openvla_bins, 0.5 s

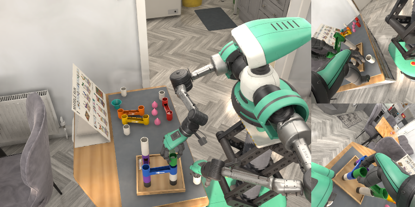R 73 229 1307, 2 74 67, -96 20 -19, 27, tips 15 23 125, 25 64 126, 6 65 125, -10 42 56, -22 41 51. L 200 320 1305, 3 76 64, 35 59 -72, 46, tips 15 -16 124, 24 -77 125, 6 -78 125, -10 -41 66, -22 -39 59. Base. Camera 1942, -4 -76 -64

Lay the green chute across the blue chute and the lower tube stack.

129 137 136 128 128 128 32 128 128 128 127 127 127 128 128 128 128 129 128 128 129 128 128 128 128 128 128 128 123 128 128 128 128 128 128 128 128 128 128 128 128 128 128 128 128 128 128
